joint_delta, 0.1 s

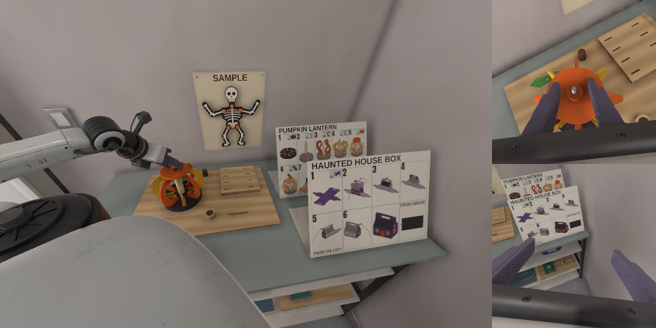R joints 78 105 -16 112 -47 88 7, 311 -353 512, 69 46 -57, 48 -87 -12, 128. L joints 89 139 -89 132 -110 55 34, 263 605 182, 53 35 -77, 55 -83 0, 45. Torso joints 402. Base. Head 47 36. Camera 129 65 537, 55 60 -58, 74 -68 0

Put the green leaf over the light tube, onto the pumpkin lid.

R501500499500500500499500 L467497596492590559427494 B500500500
